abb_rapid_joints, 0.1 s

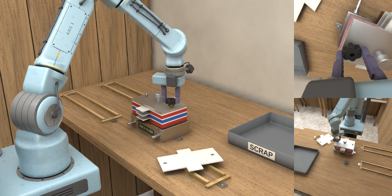R joints -25 34 -39 110 15 53 105, 529 -31 141, 0 -1 -100, -51 86 -1, 35. Torso joints 522. Base. Camera -273 -1059 634, 52 78 -35, 82 -57 -5
MoveAbsJ [-24.8,33.9,-39.0,110.2,14.8,53.4,104.9], vmax, fine, tool0;
g_MoveTo 35.1;
Set_torso [522.3];
Set_base [0.0,0.0,0.0];

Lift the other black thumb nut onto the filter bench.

MoveAbsJ [-23.2,33.4,-36.7,109.8,13.2,52.9,99.1], vmax, fine, tool0;
g_MoveTo 0.8;
Set_base [0.0,-0.1,0.0];
